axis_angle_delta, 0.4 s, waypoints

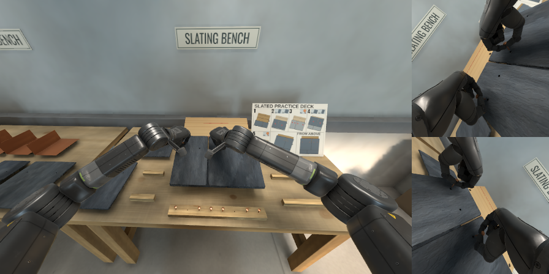R 652 -20 935, 43 -5 -90, 77 55 33, 0, tips 17 36 106, 19 51 108, 7 43 69, -10 41 61, -21 41 55. L 651 137 935, 41 6 -91, -79 53 -32, 0, tips 18 -37 106, 19 -51 108, 7 -44 68, -10 -41 60, -22 -40 55. Base. Head 3 28. Camera 141 5 1329, 83 4 -56, 5 -100 -1

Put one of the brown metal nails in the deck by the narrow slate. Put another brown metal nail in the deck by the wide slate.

right position: 0.1 0.0 -0.3; rotation: 0.75 0.63 -0.21 0.1; thumb: 0.0 0.1 -0.1; index: 0.0 -0.2 -0.1; middle: 0.0 0.0 0.0; ring: 0.0 0.0 0.0; little: 0.0 -0.1 0.0
left position: 0.1 0.0 -0.2; rotation: 0.06 -1.00 -0.05 0.3; thumb: 0.1 -0.2 -0.1; index: 0.1 0.2 -0.2; middle: 0.0 0.0 0.0; ring: 0.0 0.0 0.0; little: 0.0 0.1 0.0
base: 0.0 0.0 0.0
